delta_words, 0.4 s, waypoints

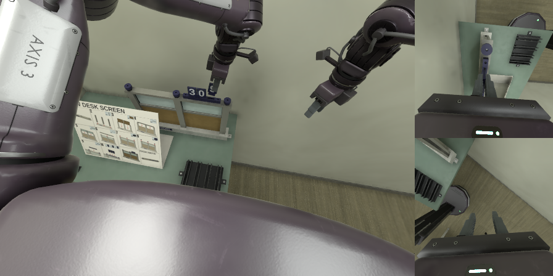R 350 414 325, 0 100 0, 87 0 50, 38. L 29 427 447, -15 99 3, -19 0 -98, 5. Base. Camera 771, 0 88 48, 100 0 0

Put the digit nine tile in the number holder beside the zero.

R right 0 L left 3 down 12 near 1 cw 1 close 5 B500500500
